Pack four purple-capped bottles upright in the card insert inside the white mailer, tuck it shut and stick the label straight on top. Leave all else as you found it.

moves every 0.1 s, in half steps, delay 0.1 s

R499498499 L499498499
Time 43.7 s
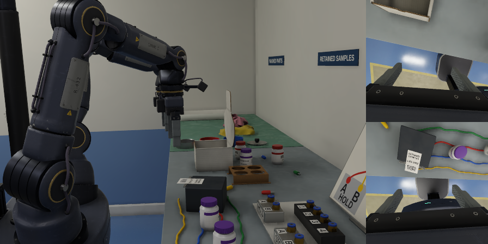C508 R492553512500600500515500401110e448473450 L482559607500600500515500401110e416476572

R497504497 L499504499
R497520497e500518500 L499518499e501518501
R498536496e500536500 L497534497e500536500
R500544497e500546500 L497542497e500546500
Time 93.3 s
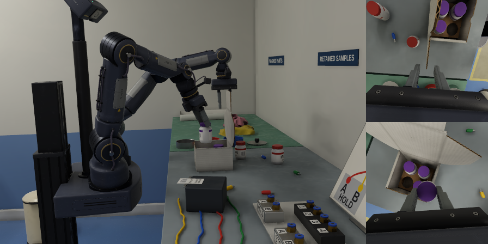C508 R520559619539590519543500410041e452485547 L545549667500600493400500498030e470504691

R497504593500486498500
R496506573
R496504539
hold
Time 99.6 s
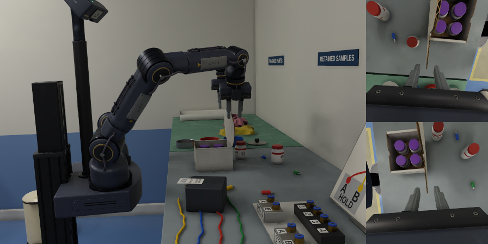C508 R547549598500595531600500502030e478499542 L545549667500600493400500498030e470504691

R496546500 L496546500
R498540500 L496542500
R498522500 L496524500
R496508500
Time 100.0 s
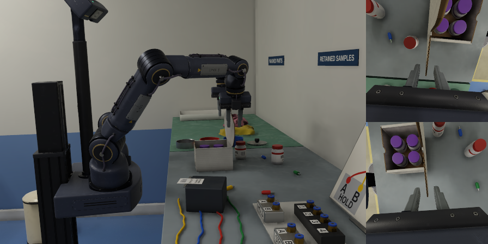C508 R546558598499595531600500502030e478499540 L545558667500600493400500498030e470505694

hold
R498498500500500500470 L498498500500500500470
hold
hold
hold
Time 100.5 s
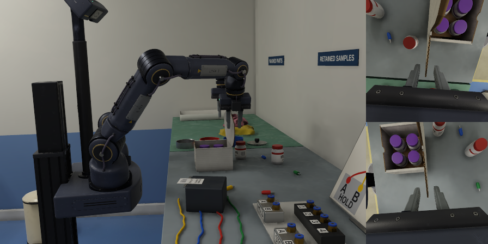C508 R546559598499595531600500502030e478500540 L545559667500600493400500498030e470505694

L498498500
hold
hold
hold
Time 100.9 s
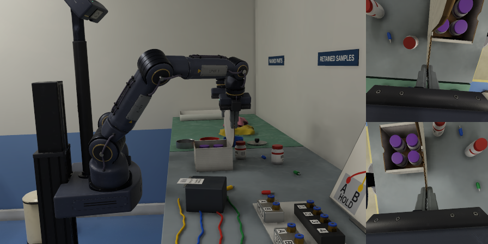C508 R546559598499595531600500502002e478500540 L545559667500600493400500498002e470505694

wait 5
L496498500
hold
hold
hold
R494498501500506500500 L494498501500494500500
R490498499500512500500 L490498499500486500500
R484498500500520500500 L484498500500480500500
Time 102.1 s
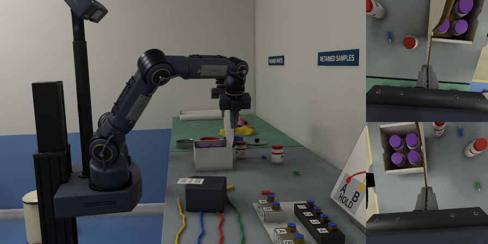C508 R546559598500595531600500501002e478499540 L544558667500600493400500497002e469504694

R482498500500526500500 L482498498500474500500
R478498503500532500500 L477498497500468500500
R476498505500536500500 L475498495500464500500
R475498507500538500500 L475498493500462500500
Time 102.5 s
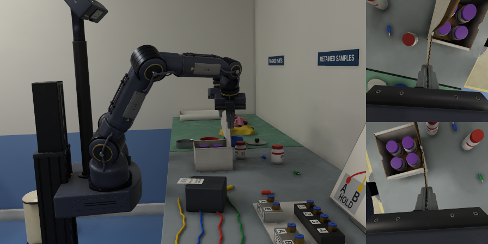C508 R543559598505595531599500483002e472496540 L541558667501600493402500479002e465501695

R475498507500538500500 L477498491500462500500
R477498509500538500500 L477498491500462500500
R477498511498536500500 L479498488500462500500
R479498512500538502500 L478498486500462500500
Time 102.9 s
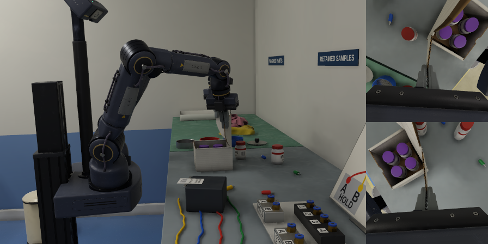C508 R538559600514595528590500457002e465491540 L537558665504600494411500453002e460498695

R479498512500538502500 L480498486500464500500
R480498514500536500500 L480498484500464500500
R480498514500536500500 L482498484500464500500
R482498516500536500500 L482498482500464500500
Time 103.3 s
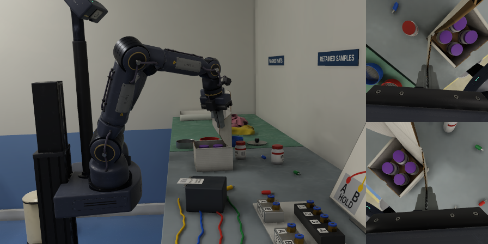C508 R534559602521595524575500434002e460489542 L533558663505600495427500431002e456495693

R482498518500536502500 L484498482500464500500
R484500518500536502500 L486498480500462500500
R486498520500536500500 L488498479500462500500
R486498520500536500500 L488498479500464500500
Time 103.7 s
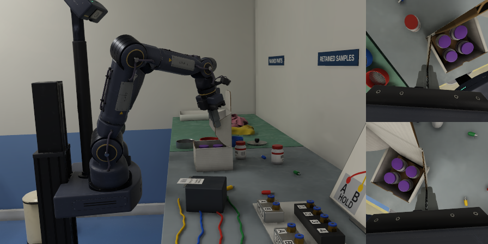C508 R531558606526595518556500417002e458487545 L530558659506600497448500415002e454492691

R486498522500536500500 L488498479500464500500
R488500521500538500500 L489498479500464500500
R491500523500536500500 L493498477500464500500
R493500523500536500500 L495498476500464500500
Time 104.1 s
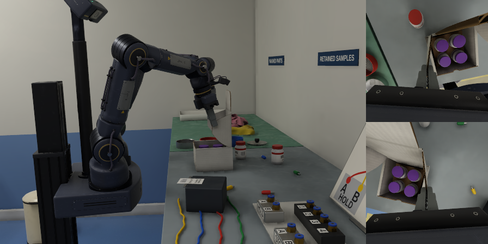C508 R529558610530595510531500405002e459486548 L528558655506600498473500404002e453491688

R495498523500536500500 L495498476500464500500
R496498519500530500500 L496498480500470498500
R496500515500524498500 L496500484500476498500
R487506508501514490500 L489506489499486488500
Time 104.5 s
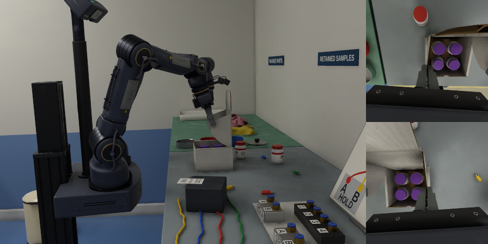C508 R528558614531595502507500400002e462486553 L527558650507600500497500400002e453490685

R480514502501504478500 L479514496499496476500
R472520499500498468500 L472520501500500468500
R472526499500500464500 L472524501502500464500
R474530499500500464500 L476528501502500462500
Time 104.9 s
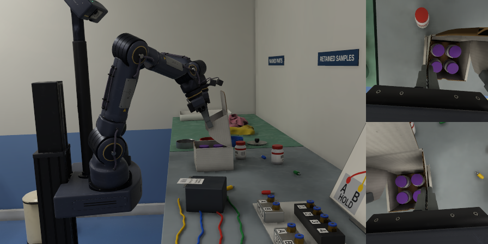C508 R525561615545589501501500400002e457485553 L524561649521598501503500400002e445487687

R476530499500500464500 L478530501502500462500
R480528498500500468500 L480528498500500466500
R484524500501500472500 L482524498501500472512
R490514501 L488514499500500484500
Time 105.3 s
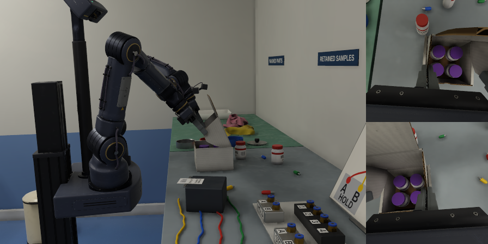C508 R520567615567574501502500400002e453483553 L519567649546589501503500400002e433484689

R494506501499502494500 L494506499
hold
R498500500500500500500
hold
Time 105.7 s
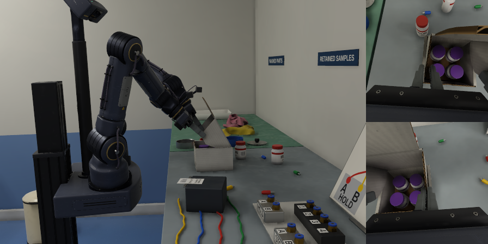C508 R519570615572569501501500400002e454483555 L518569649552585501503500400014e431484689

hold
L498498500500500498500
hold
hold
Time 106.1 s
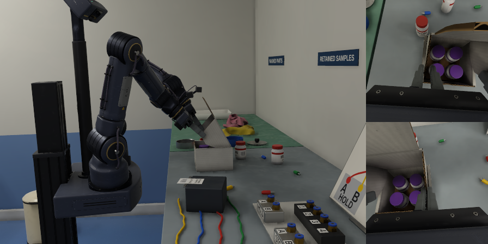C508 R519570615572569501502500400002e454483555 L518569649553585501503500400014e431484689

hold
L486476502
L473458509
R498498498 L474458539502504502500
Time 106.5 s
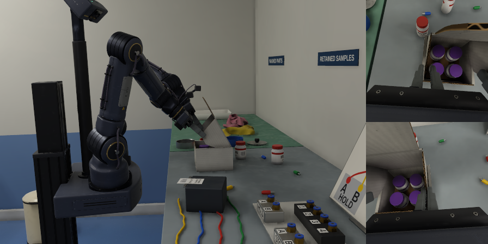C508 R519570615572569501502500400002e454483555 L517567649553585501503500400014e429483689

L484474566502510504500
L496484555507520505500
L503486522511530507500
L506486501513536509500
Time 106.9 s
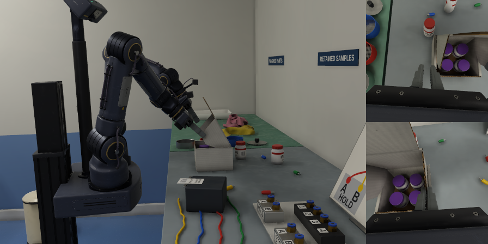C508 R519570615572570501501500400002e454483555 L514561659551586499493503400014e420484694

L508484497511538511500
L506484497511536511500
L506484497513536509500
L506484497513536509500
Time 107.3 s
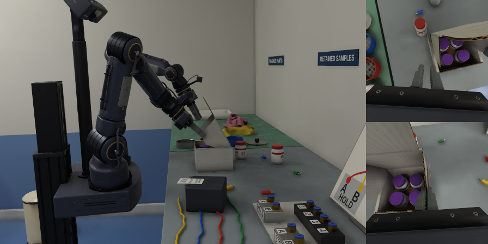C508 R519570615572570501502500400002e454483555 L516558659544590494467510406014e422484694

L506484497511536509540
L510480499511536509540
L514476498511536509540
L520470498513536509540
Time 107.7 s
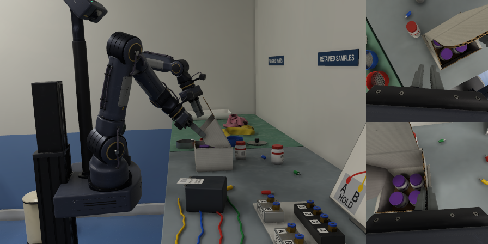C508 R519570615572570501501500400002e454483555 L518555659536593491443514419014e426484694

L524464499513536509540
L526460499511536509540
L528458499511536509500
L530458498511534509500
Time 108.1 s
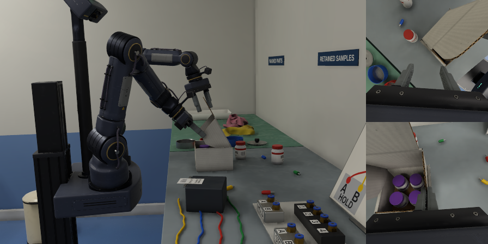C508 R519570615572570501501500400002e454483555 L523548658528596491425516435058e434485693

L532458498513536509500
L530458498513536507500
L530456497511536507500
L529460487511534509500
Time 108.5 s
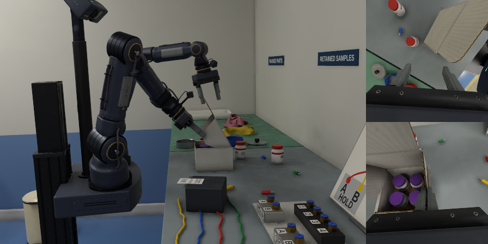C508 R519570615572570501501500400002e454483555 L530539658519598493409515461069e445488690

L525466471511534509500
L519478439511534509500
L510490412511530507500
L502502395509524505500
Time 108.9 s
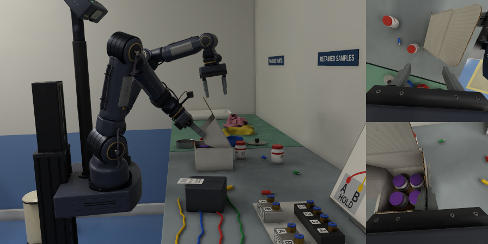C508 R519570615572570501501500400002e454483555 L535533650511599497402511486069e457492683

L494506398506518503500
L479514426504510502500
L467520458502506502500
L462520484500502502500
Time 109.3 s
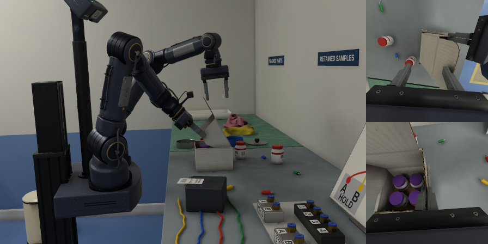C508 R519570615572570501502500400002e454483555 L533535632509600501400509497069e464495672

L463522494499500506500
L464528498499500506500
L466538500499500508500
L470544502499500508500e496500521
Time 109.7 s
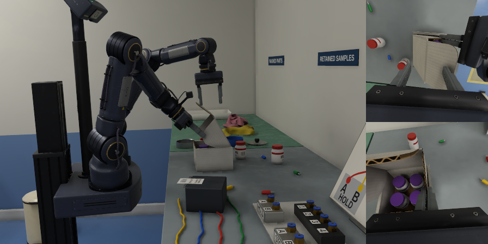C508 R519569615573569502502501400002e453483555 L526541630506600500400506498069e460492674

L478548501499500508500
L486548500501500506500
L492546501501500506500
L498550502501500506500
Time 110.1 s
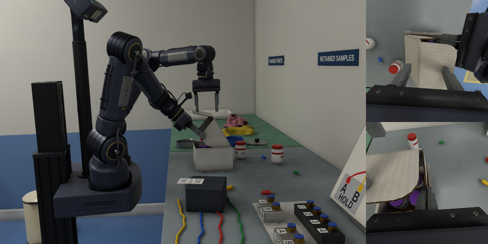C508 R519570615574567502502500400002e454483555 L523548630501600500400501498068e459492677

R500496502499504506511 L502540500
R500498502500502502500 L502518502500500500500
R498500500
hold
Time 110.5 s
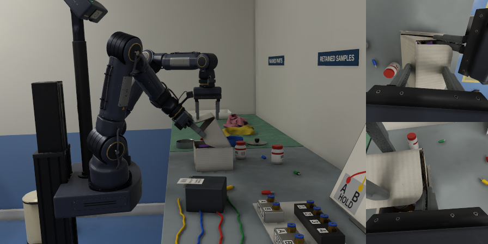C508 R519569615572569502501501400006e454483555 L523555630498600500400498498069e462494677

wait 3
R498498500
hold
hold
R480482498
R467468492500498500487
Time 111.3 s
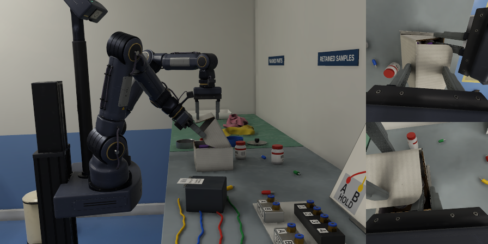C508 R519570615572569501501501400013e454483555 L523555630498600500400498498069e462494677

R475470463502498502500
R499486438505496505500
R531504452512494515500
R557514485519492524500
